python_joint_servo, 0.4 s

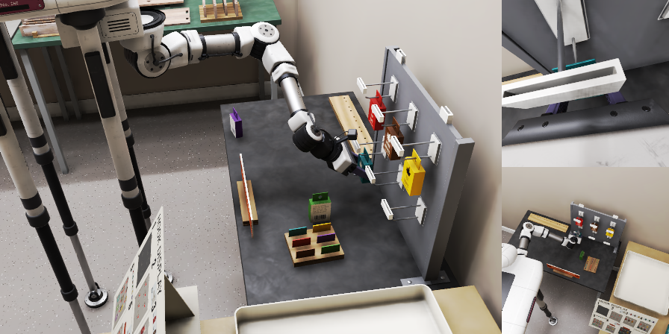R joints -17 85 115 104 158 71 -104, 796 -280 806, 78 -11 -61, -14 -99 -1, 56. Torso joints 659. Base. Camera 211 -1351 1769, 17 76 -62, 97 -26 -5
arm.servo_j([-0.293, 1.480, 2.014, 1.812, 2.759, 1.231, -1.817])
arm.gripper.move(0.056)
torso.move(0.659)
base.move(0.000, 0.000, 0.000)

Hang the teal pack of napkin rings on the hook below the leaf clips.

arm.servo_j([-0.282, 1.474, 2.006, 1.758, 2.752, 1.194, -1.795])
arm.gripper.move(0.052)
